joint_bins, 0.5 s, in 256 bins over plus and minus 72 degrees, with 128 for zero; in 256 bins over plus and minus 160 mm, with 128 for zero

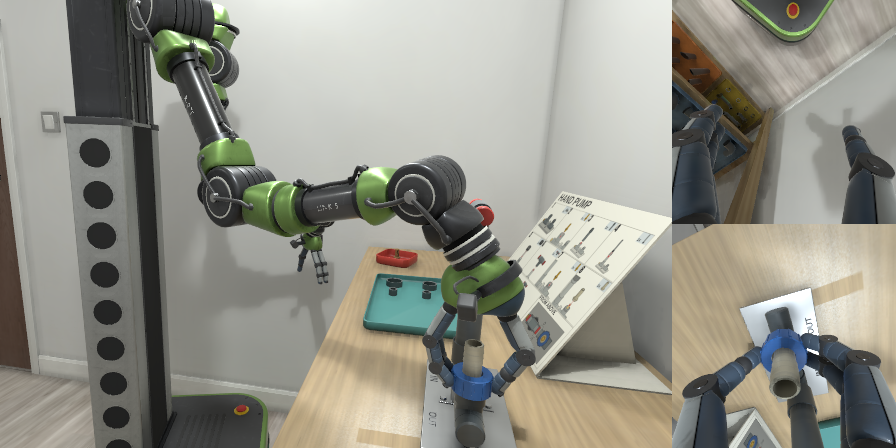R joints 44 26 77 9 -64 167, 528 -634 839, 0 0 -100, -85 53 0, 39, tips 0 -30 144, 12 26 146, -12 26 146. L joints -5 -6 93 -34 -109 -60, 379 251 688, 0 0 -100, -50 87 0, 126, tips 0 75 145, 12 -74 147, -12 -74 147. Torso joints 604. Camera 307 -1045 1103, 12 98 -18, 99 -11 3

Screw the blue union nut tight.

136 138 111 176 99 40 91 128 112 131 128 140 131 128 141 131 128 128 128 128 128 128 255 128 128 128 128 128 128 128 128 128 128
